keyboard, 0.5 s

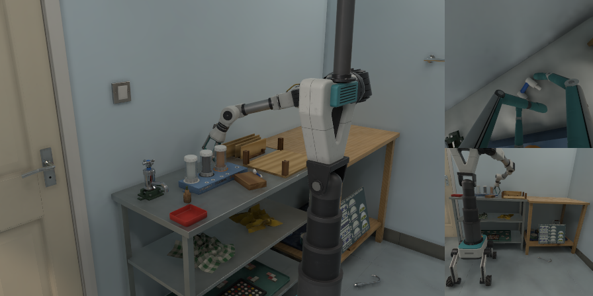R -109 665 1871, -48 87 12, 84 50 -21, 82, tips 0 53 154, 39 23 199, -38 22 200. Base. Camera 1506, 0 30 95, 100 1 0

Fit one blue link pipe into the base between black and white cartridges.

> x9 index -5 -3 0 middle 7 -5 -1
